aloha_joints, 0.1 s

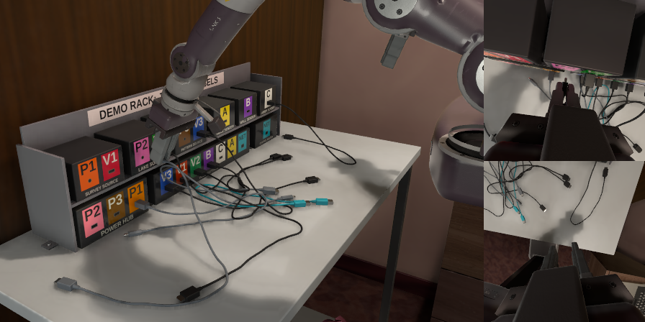R joints 32 -7 18 128 25 33 -73, 333 -299 293, 27 11 -96, 35 -94 -1, 29. L joints -1 59 -2 82 0 17 0, 649 179 141, 42 -1 -91, -1 -100 0, 10. Torso joints 844. Base. Camera 42 852 490, 48 -79 -38, -85 -52 1
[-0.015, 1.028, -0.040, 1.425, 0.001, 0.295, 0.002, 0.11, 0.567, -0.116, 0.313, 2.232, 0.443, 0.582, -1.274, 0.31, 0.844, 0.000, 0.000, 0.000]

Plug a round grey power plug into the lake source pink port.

[-0.010, 1.034, -0.044, 1.414, 0.019, 0.301, -0.017, 0.00, 0.567, -0.116, 0.313, 2.232, 0.443, 0.582, -1.274, 0.31, 0.844, 0.000, 0.000, 0.000]
